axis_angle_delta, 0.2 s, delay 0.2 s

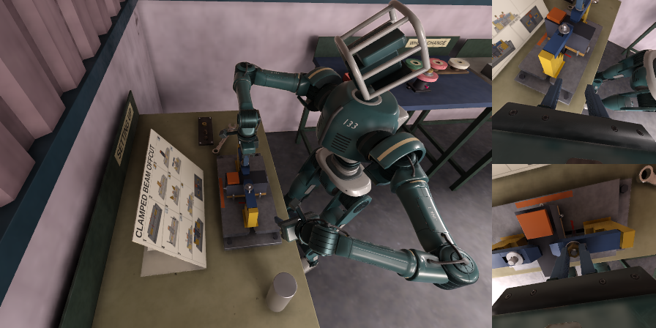R 428 -88 162, 0 0 -100, -20 -98 0, 19. L 408 206 185, -1 -72 -69, -100 1 0, 44. Base. Camera 712 516 896, -29 -60 -75, -92 38 5

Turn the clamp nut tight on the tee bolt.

right position: 0.0 0.0 0.0; rotation: 0.00 0.00 -1.00 1.0; gripper: 2.9
left position: 0.0 0.0 0.0
base: 0.0 0.0 0.0
